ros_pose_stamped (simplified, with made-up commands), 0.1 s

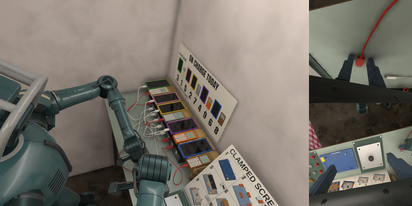R 362 -206 268, 0 0 -100, 0 100 0, 110. L 453 20 15, 31 -14 -94, 40 92 0, 29. Base. Camera 257 -405 866, 30 68 -67, 94 -33 9
right_pose: {position: {x: 0.3619, y: -0.2063, z: 0.2677}, orientation: {x: 0.000, y: 1.000, z: 0.000, w: 0.000}}
right_gripper: {position: 0.1100}
left_pose: {position: {x: 0.4535, y: 0.0196, z: 0.0147}, orientation: {x: 0.201, y: 0.964, z: -0.037, w: 0.169}}
left_gripper: {position: 0.0292}
base: {forward: 0.0000, left: 0.0000, turn_left: 0.000}

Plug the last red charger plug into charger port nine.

right_pose: {position: {x: 0.3619, y: -0.2063, z: 0.2676}, orientation: {x: 0.000, y: 1.000, z: 0.000, w: 0.000}}
left_pose: {position: {x: 0.4535, y: 0.0196, z: 0.0137}, orientation: {x: 0.201, y: 0.964, z: -0.038, w: 0.168}}
left_gripper: {position: 0.0083}
